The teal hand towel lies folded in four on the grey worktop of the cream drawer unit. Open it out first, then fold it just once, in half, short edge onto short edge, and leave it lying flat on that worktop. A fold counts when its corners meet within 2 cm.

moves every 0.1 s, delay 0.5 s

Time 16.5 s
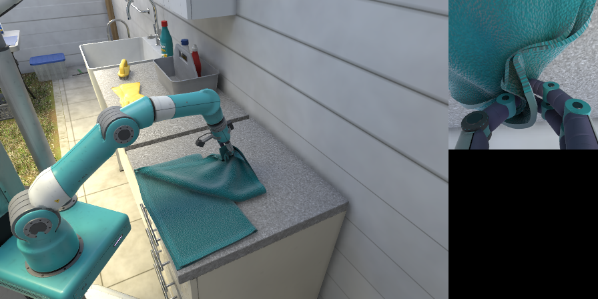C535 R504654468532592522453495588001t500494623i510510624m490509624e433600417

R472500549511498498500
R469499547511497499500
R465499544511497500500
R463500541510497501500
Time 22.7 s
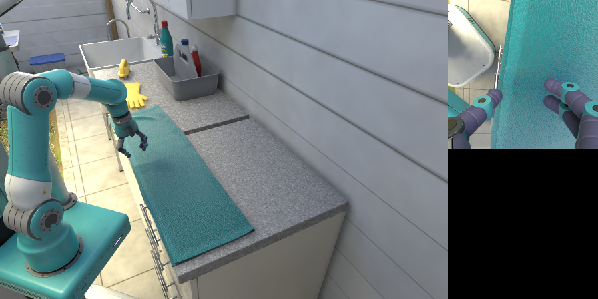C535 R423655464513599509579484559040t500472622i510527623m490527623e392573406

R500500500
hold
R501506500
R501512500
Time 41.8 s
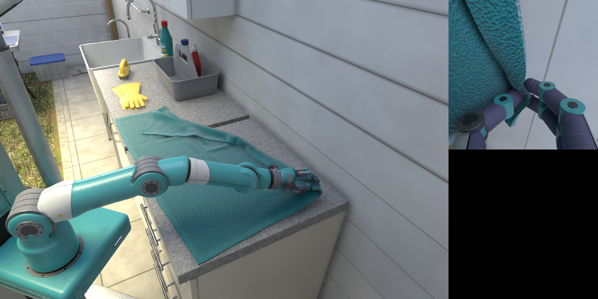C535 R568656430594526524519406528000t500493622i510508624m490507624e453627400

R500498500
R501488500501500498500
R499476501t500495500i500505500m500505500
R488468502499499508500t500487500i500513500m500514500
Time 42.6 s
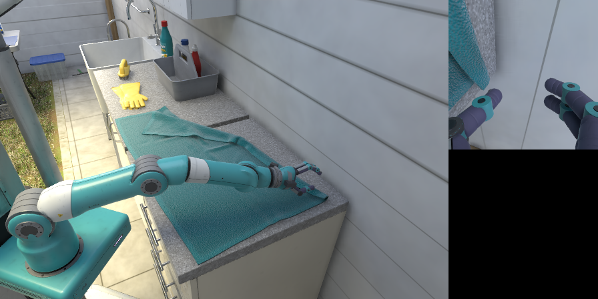C535 R568653430594524524517405527041t500472622i510527623m490527623e453626400

R445501506494498531500t500493499
R444508506493499532500i500502500
R443513507493499531500
R443518507492499530500
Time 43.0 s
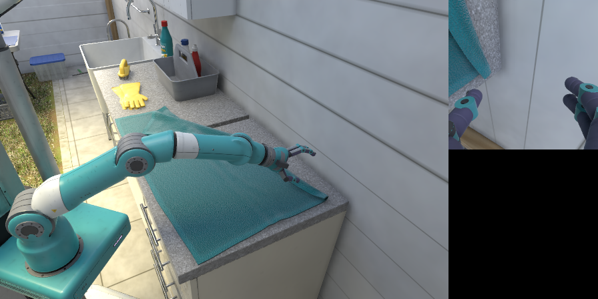C535 R556642431584548524541414531089t500447623i510551624m490551624e447609400

R443521506492500529500
R444523507491500529500
R443523507490500528500
R443524507491500523500
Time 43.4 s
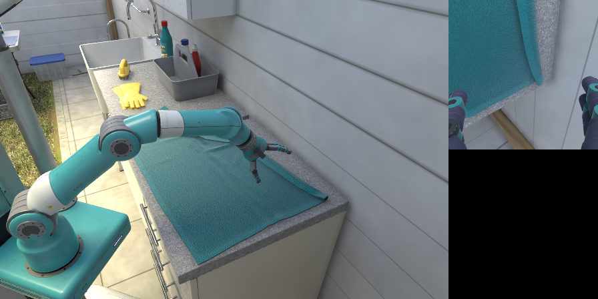C535 R533644434556581519571442539106t500437622i510563623m490563623e439598401

R444523506494500516500
R453519504497500509500
R465514503
R481508502
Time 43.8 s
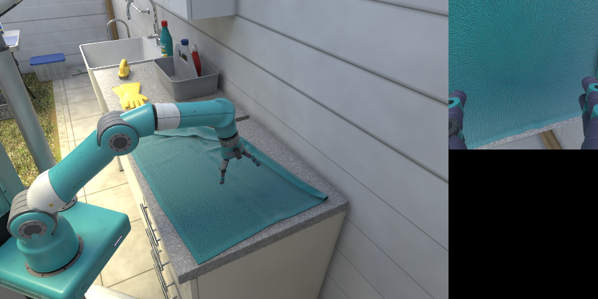C535 R508652436520598508587479545106t500436622i510562623m490563623e437597405

hold
hold
hold
R500507500
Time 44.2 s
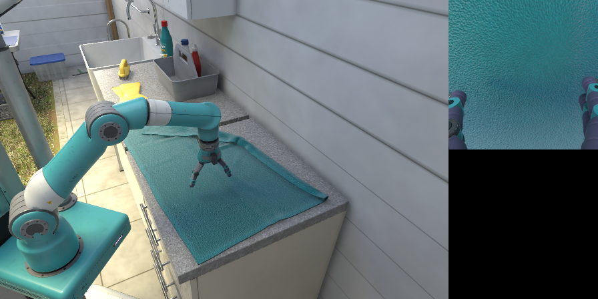C535 R487661438501600500589499545106t500436622i510562623m490563623e431592407

R500515500
R501521500
R501521498
R502515487
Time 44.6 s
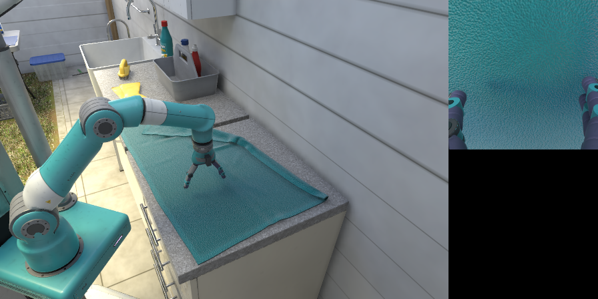C535 R484662438500600500589499545106t500436622i510562623m490563623e428589407

R504507475
R505502467
R506501463
R506501461
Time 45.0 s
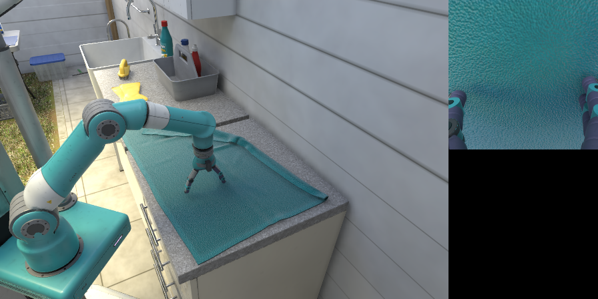C535 R484668438500600500589500545106t500436622i510562623m490563623e429591408

R506501461m500499500
R506501462
R506501462t500501501
R506500461m500498500
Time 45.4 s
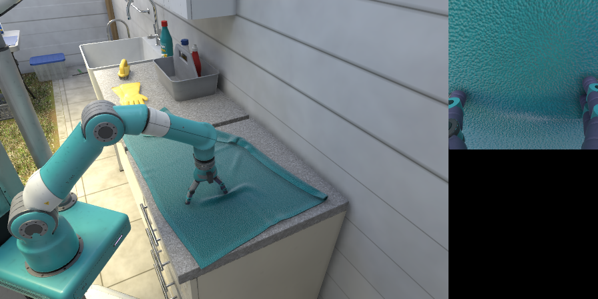C535 R486671428500600501589499545106t500436622i510563623m490563623e430590404

R506501461
R506501461
R506501463499500500500m500499501
R505501469
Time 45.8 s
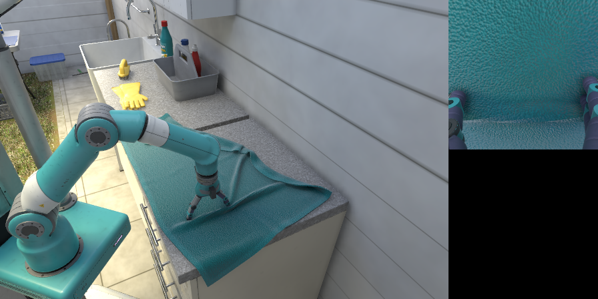C535 R489671412500600501589499545106t500436622i510563623m490563623e431587396

R504501478
R502501488i500499500m500499501
hold
hold
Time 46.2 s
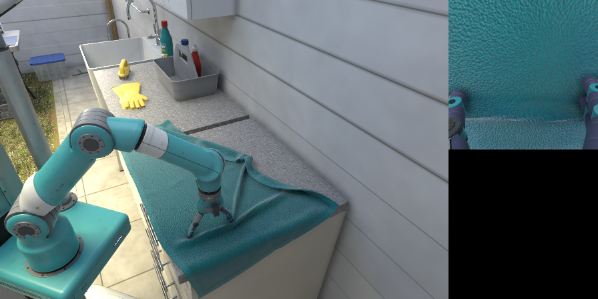C535 R491671396500600501589499545106t500436622i510563623m490562623e432587389

hold
hold
Ri500499501
hold
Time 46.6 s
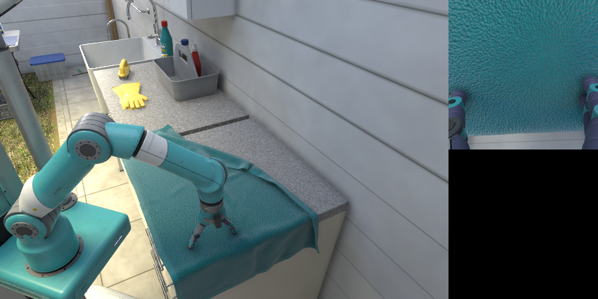C535 R492671388500600500589500545106t500436622i510563623m490563623e432587385

hold
Rm500499500
hold
Rt500501500
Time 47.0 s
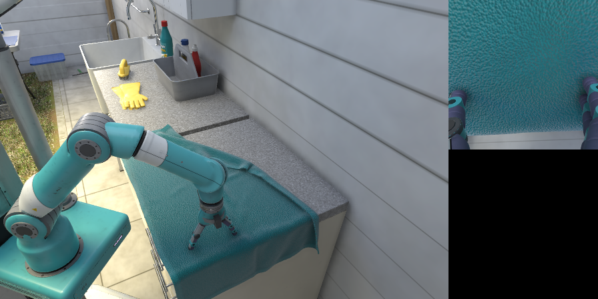C535 R492671388500600500589500545106t500436622i510563623m490563623e432587385

hold
hold
R499488503500502500500t500503500i500496500m500496500
R496475508500504499500t500511500i500489500m500488500
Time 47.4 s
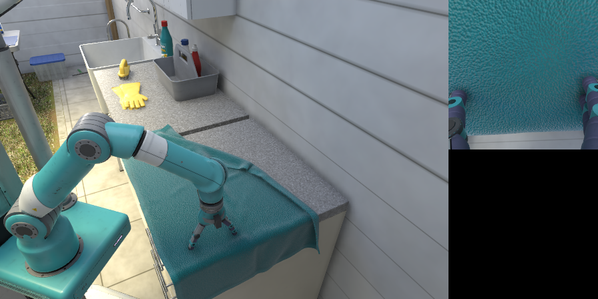C535 R492671388500600500589500545106t500436622i510563623m490563623e432587385

R488467522500505498500t500512500i500489500m500488500
R478468536500507498500t500511499i500490499m500489499
R470477547500508498500t500508500i500490500m500489500
R466487552500508498500t500506500i500489500m500488500
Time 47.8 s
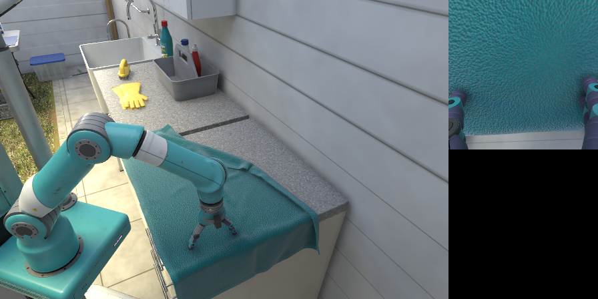C535 R492671388500600500589500545106t500437622i510563623m490563623e432587385

R465492555500508498500t500505500i500489500m500488500
R465493555501508498500t500505500i500489500m500488500
R465494555501508498500t500507500i500489500m500488500
R464495555501508498500t500508500i500489500m500495500
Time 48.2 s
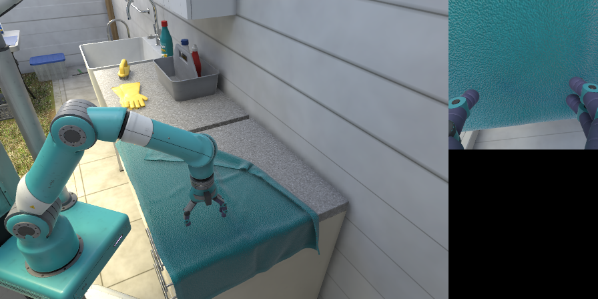C535 R486658399503600500593497537084t500450622i510549623m490548623e424581388

R464498556501508499500t500509500i500495500m500495500
R464499556501508498500t500509500i500495500m500497500
R464501556501509498500t500509500m500497500
R464502556502509498500t500505499i500494499m500495499
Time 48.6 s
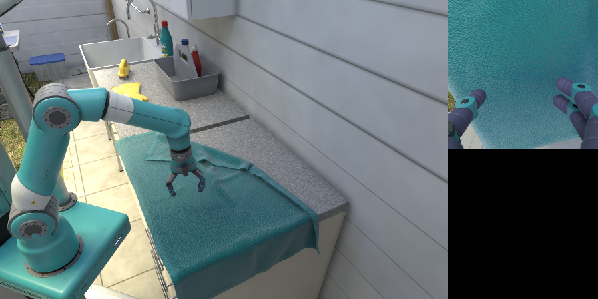C535 R471654422507600499596493526064t500456622i510536624m490534623e412575395

R464504556502508498500t500516496i500485496m500485497
R464505556502508498500t500504499i500497499m500497499
R464505556502508498500t500499501i500504501m500504501
R466505553501508498500
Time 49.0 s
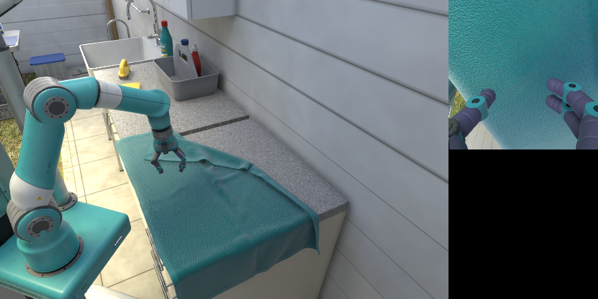C535 R456653444511599498598490514047t500467623i510528624m490528623e406574402

R471505544501506498500i500505501
R479504533502504499500
R489502518
R497501506501501500500
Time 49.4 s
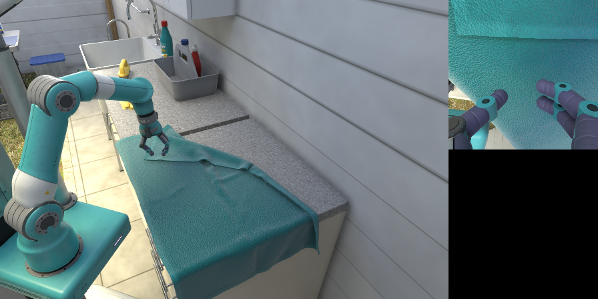C535 R440655468514599499599486502029t500477621i510520622m490520622e402577413

hold
hold
R499506500
R499513500500501500500
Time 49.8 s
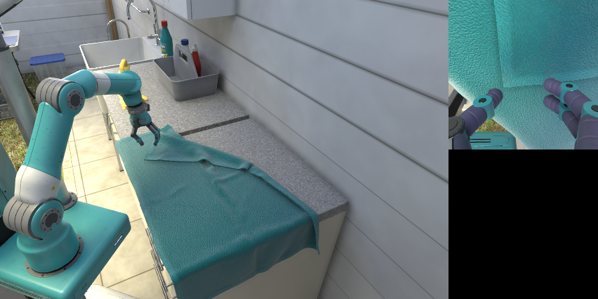C535 R429656484516599499598484494040t500473622i510526623m490527623e399583424

R499519501
R499522501500501500500
R499521500
R500517499
R506510499
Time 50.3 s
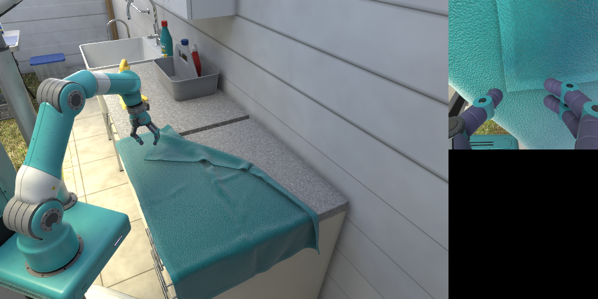C535 R429657485516599499598484493040t500473622i510526623m490527623e398584426

R511504499
R514501499
R514500498
R511499499
